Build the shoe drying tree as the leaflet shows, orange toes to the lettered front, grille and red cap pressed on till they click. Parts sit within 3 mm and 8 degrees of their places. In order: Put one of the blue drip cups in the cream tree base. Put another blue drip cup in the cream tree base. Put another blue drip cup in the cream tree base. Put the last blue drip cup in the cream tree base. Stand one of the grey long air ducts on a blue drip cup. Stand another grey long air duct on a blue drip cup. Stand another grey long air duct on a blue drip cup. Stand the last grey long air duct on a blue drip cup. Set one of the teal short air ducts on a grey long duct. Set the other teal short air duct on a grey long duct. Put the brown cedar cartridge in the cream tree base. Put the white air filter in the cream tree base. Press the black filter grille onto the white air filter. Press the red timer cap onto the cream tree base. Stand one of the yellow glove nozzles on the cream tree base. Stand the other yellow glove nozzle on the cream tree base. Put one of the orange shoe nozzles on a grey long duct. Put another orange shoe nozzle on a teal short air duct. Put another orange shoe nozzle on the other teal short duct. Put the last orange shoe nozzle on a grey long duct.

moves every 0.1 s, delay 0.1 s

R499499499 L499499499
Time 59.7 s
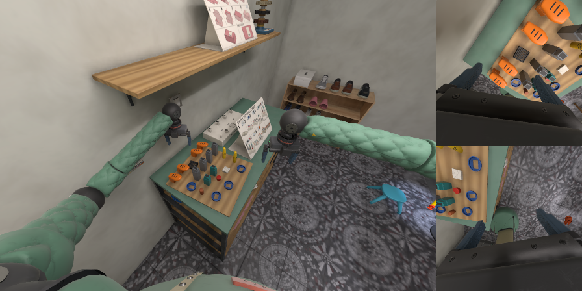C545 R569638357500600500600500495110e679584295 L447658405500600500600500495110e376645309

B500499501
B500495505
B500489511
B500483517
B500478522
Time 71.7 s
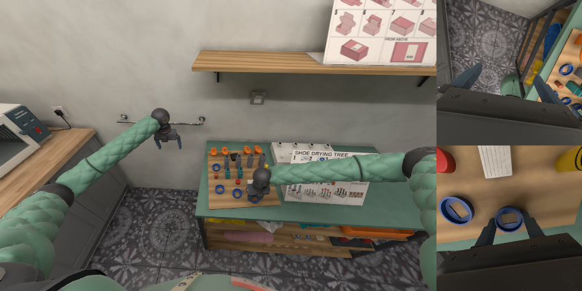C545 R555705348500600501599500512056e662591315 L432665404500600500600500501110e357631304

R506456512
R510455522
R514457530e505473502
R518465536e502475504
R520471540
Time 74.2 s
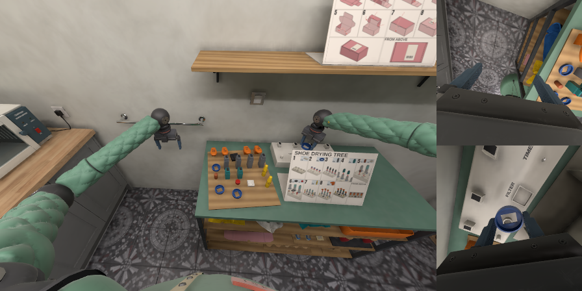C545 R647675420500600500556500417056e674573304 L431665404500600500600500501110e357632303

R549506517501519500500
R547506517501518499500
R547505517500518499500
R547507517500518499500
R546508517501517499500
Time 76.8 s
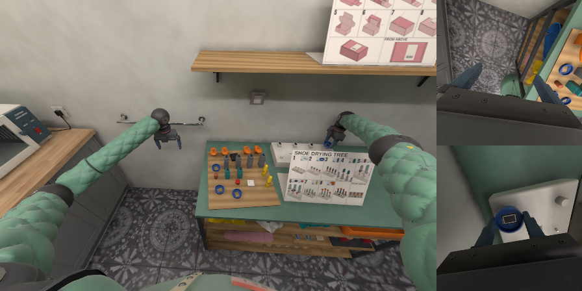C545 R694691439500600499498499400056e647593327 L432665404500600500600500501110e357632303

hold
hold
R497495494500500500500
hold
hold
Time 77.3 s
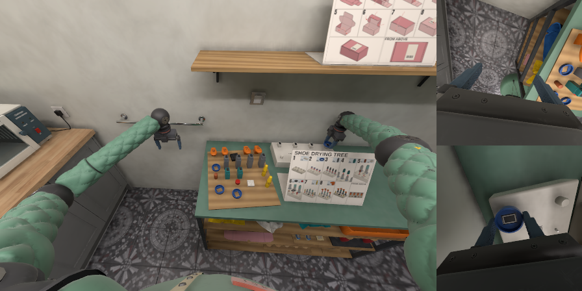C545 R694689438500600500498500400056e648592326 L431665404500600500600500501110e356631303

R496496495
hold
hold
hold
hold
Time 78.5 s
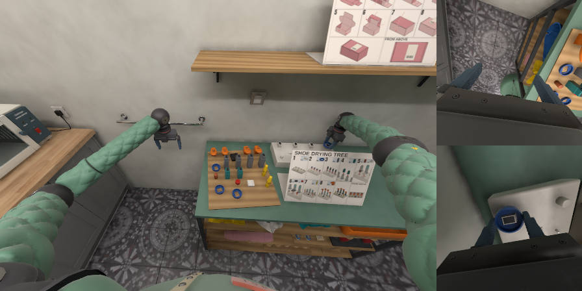C545 R694692438500600500498500400056e646593327 L431665404500600500600500501110e357631303

hold
hold
hold
R496496493
R495497493
R495498493
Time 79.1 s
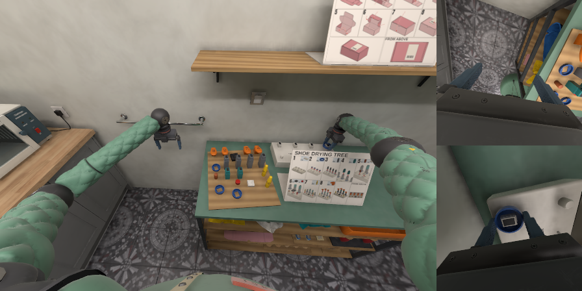C545 R694693438500600500498500400056e646594327 L431665404500600500600500501110e356631303

hold
R496497492
hold
hold
R496497492
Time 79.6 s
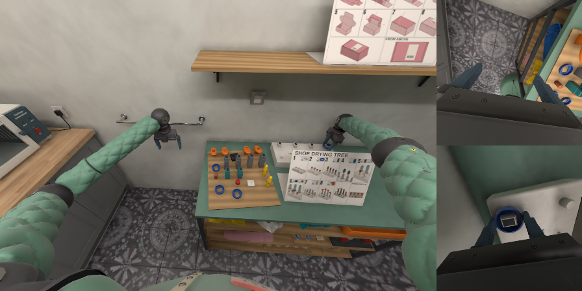C545 R694693438500600500498500400056e647594326 L431665404500600500600500501110e356631303

hold
hold
hold
hold
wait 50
R496496491
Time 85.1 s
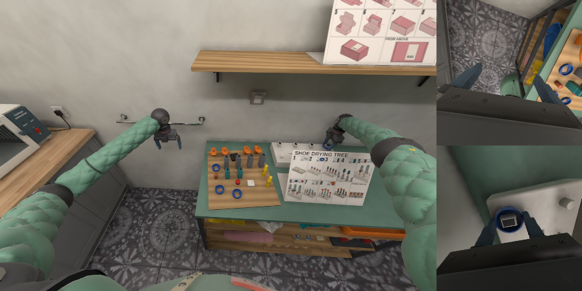C545 R694694438500600500498500400056e646594326 L431665403500600500600500501110e356631303

hold
hold
hold
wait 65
R496497491 L499500498
R496498491e473514518 L499501498
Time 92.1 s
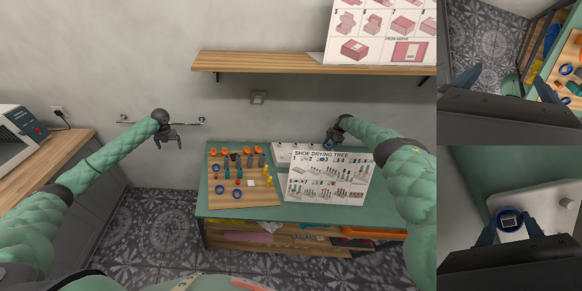C545 R694694438500600501498501400056e647594325 L431665403500600500600500501110e356631302

R496500491e474515518 L499502499
R496501491e475516517 L499503500
R496501491e475516517 L499502499
R496501491e475515516 L499501499
Re476514515
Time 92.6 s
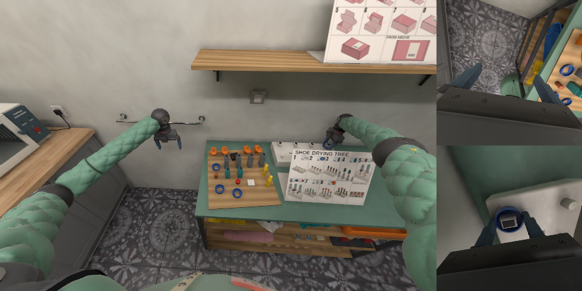C545 R694693438500600501498501400056e647594326 L431665403500600500600500501110e356631302

R496498491
hold
hold
R496495495501500499500
hold
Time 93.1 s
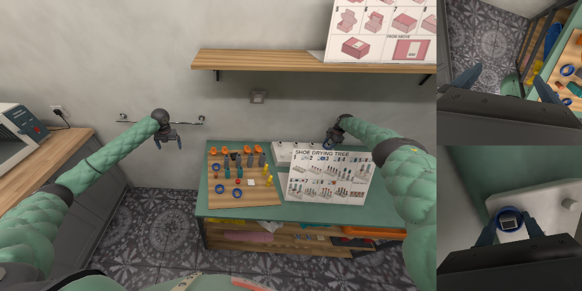C545 R694693438500600501498501400056e648594325 L431665403500600500600500501110e356631303

R497495494
L499499499
R497496496501500499500
hold
R497496496500500500500
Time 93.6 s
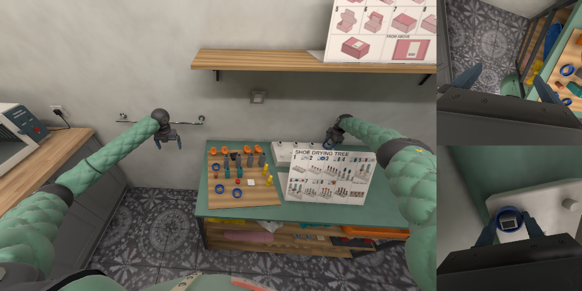C545 R694693438501600503498503400056e650593324 L431665404500600500600500501110e356631303

hold
R496496496500500500517
hold
hold
hold
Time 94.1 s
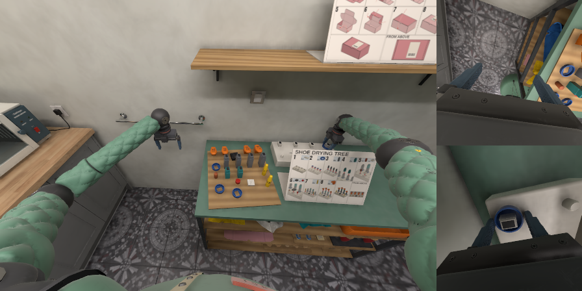C545 R693693438501600502498502400073e649593325 L431665404500600500600500501110e357631303

hold
R497497494499500500500
R496497492497500500500
R493493494
R490488495
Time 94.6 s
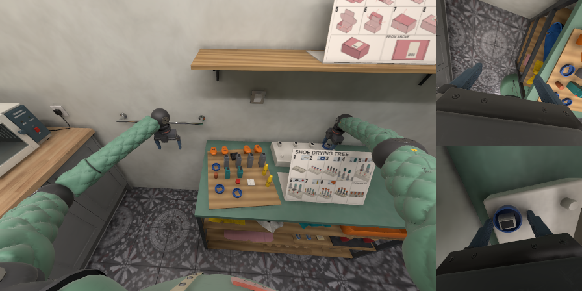C545 R693693438500600500498500400073e647594326 L431666404500600500600500501110e357631303

R486485494
R476483492
R467481491501500500500
R459481489
R452483488
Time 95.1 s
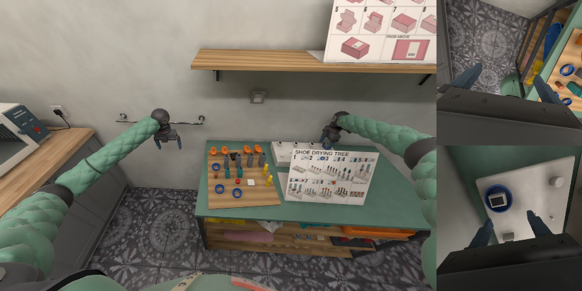C545 R679686434501600501498501400073e663584315 L431665404500600500600500501110e356631303

R448484488
R447485486499498500500
R447486485499496500500
R448488484500494501500e500493502
R447489483500492501500
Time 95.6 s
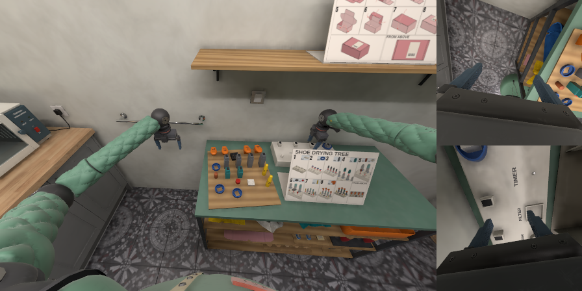C545 R652679427501600501504501400073e670577308 L431665404500600500600500501110e357631303

R448489483499492500500
R446491482499492500500
R448492482500492501500
R449494481500492501500
R448494480499492500500e491500511
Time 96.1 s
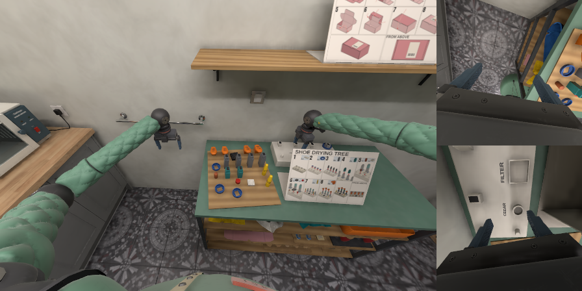C545 R625675417501600501519500402073e672574307 L432665404500600500600500501110e357631303

R449495479499492500500e490498513
R449496478500492500500
R450498476500492501500
R451498476499492501500
R451500474499492500500
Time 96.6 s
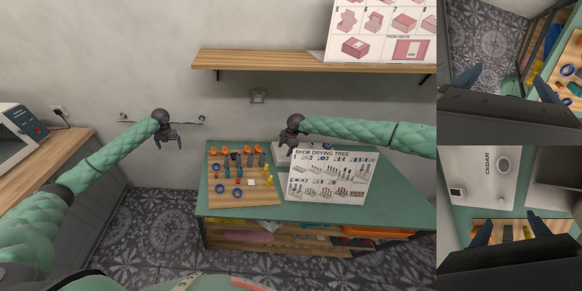C545 R598674405501600500533500406073e669573310 L432665404500600500600500501110e357631303

R453501474500492500500
R452502472500492500500e485506516
R452503472499492500500e484506517
R454504471499494500500e483506518
R455506470
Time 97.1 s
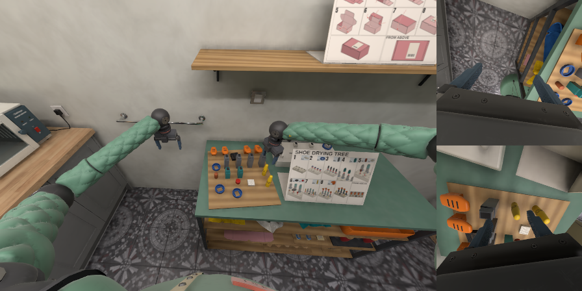C545 R573676391501600499546499411073e664575316 L432666404500600500600500501110e357632303

R457507468
R457509466
R459511466
R459512465
R462515465e480516515
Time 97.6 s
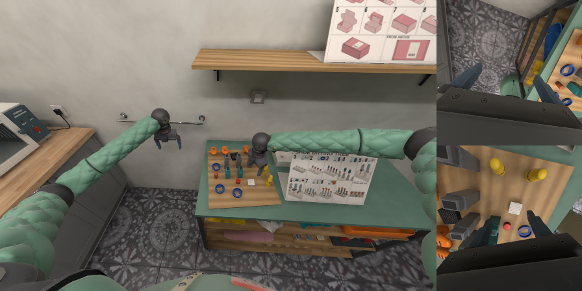C545 R551682374502600499546499411073e657581323 L432665404500600500600500501110e357631303

R462518464e477518516
R466521467e477521514
R469526468e477525512
R477527474e480523509
R484527481
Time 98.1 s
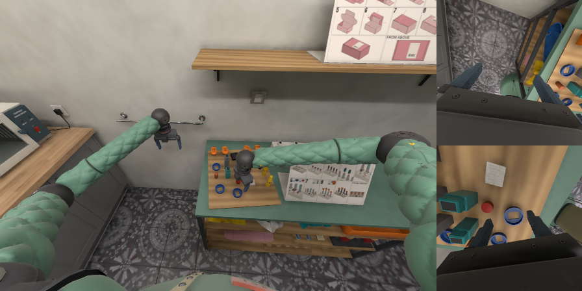C545 R533695357502600499546499411073e646592329 L432666404500600500600500501110e358632303

R492522489
R497516494
R500508497
hold
hold
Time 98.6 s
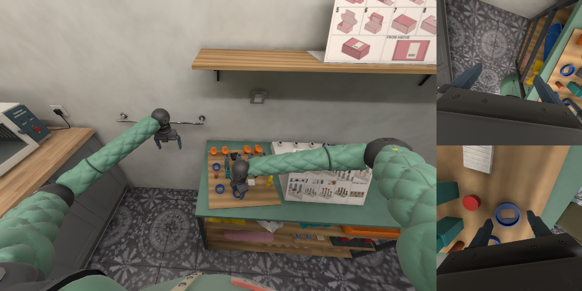C545 R531702354501600499546499411073e643597329 L432666404500600500600500501110e358632303

hold
hold
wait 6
R502504500501500501500
R503508501
R503509501
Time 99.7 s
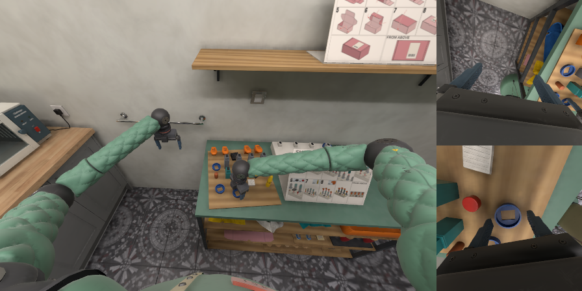C545 R531704354501600500546500411073e644598329 L432666404500600500600500501110e358632303

R501507500
hold
hold
R501499499500500500480
R501499499
hold
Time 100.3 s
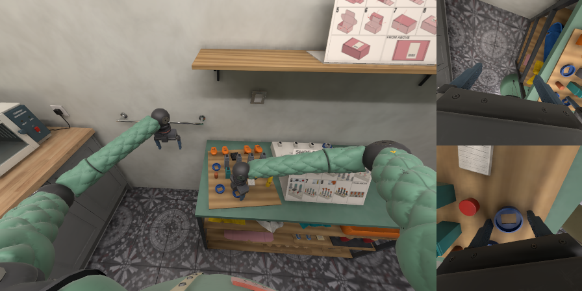C545 R532707355501600500546500411073e643599328 L432666404500600500600500501110e358632303

hold
R501499499500500500496
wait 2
R504491501500501501500
R509482504500502500500
R519472511500504500500
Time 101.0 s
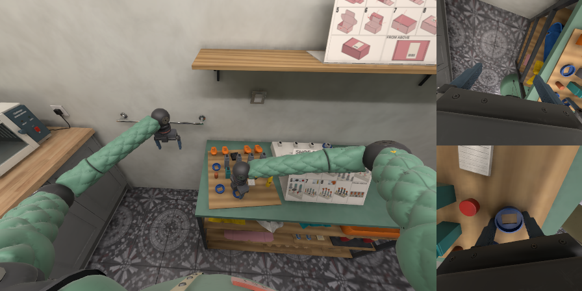C545 R533704355500600500545500411056e645597328 L432666404500600500600500501110e358632303

R528467517500505500500
R534465522500506500500
R537466524500506500500e521475489
R538470525500506500500e519477489
R539472527500506500500e517480489
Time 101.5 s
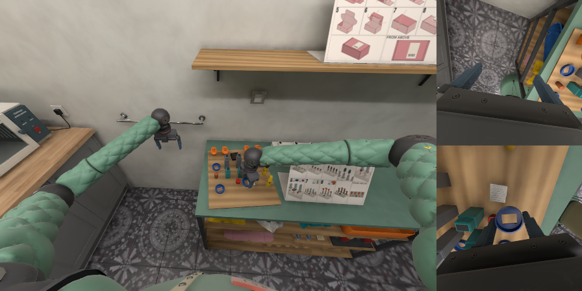C545 R548688366500600500536500407056e658584321 L432666404500600500600500501110e357632303

R540474529500506500500
R539477529500506499500
R539481530500506499500
R539483531500506500500
R541486532500506500500
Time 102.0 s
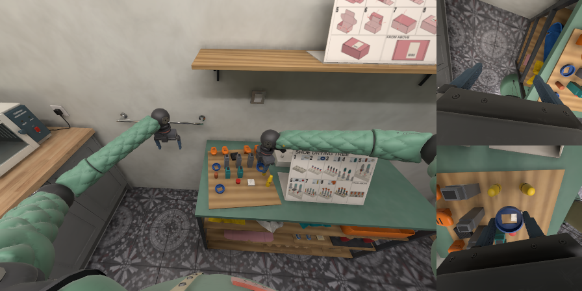C545 R569676383501600499526499403056e666576314 L432665404500600500600500501110e357632303

R541489533500506500500
R541492533501506500500e500495501
R542494533501506499500
R543496533500506499500
R542498531500505500500
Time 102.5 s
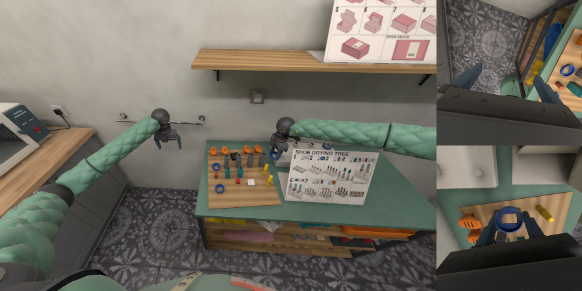C545 R591672401501600499515499401056e669573311 L432665404500600500600500501110e357632303

R543499529501503500500
R546501528
R546502527
R547502526e491504510
R546503524
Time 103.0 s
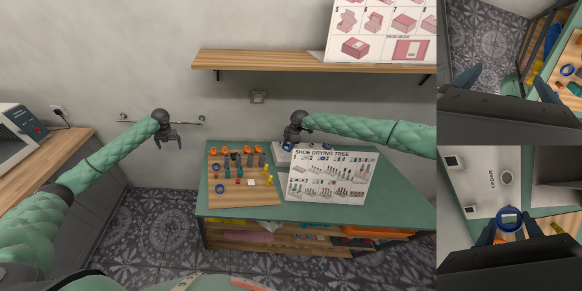C545 R614673417500600499511499401056e669574311 L432665404500600500600500501110e357631303

R548503523
R547505520
R548504520
R550505519
R549507517
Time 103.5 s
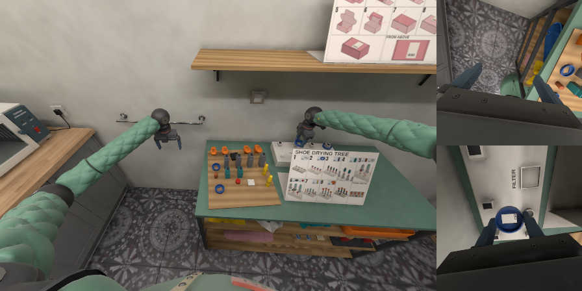C545 R640676430500600499511499401056e666577313 L432666404500600500600500501110e357632303

R547508516
R545509515
R538510512
R528510508
R517508504
